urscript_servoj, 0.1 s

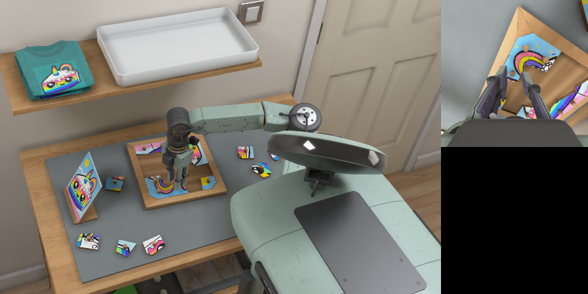R joints 42 109 -83 117 -70 87 143, 620 140 72, 0 0 -100, 92 39 0, 29. Torso joints 583. Base. Camera -505 615 1463, 62 -34 -71, -40 -91 9
servoj([0.7341, 1.9109, -1.4541, 2.0495, -1.2181, 1.5176, 2.4920])
rq_move(194)
set_torso([0.583])
set_base([0.000, 0.000, 0.0000])

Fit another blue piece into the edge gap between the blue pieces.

servoj([0.6283, 1.8939, -1.4671, 1.9553, -1.2358, 1.5449, 2.3051])
rq_move(128)
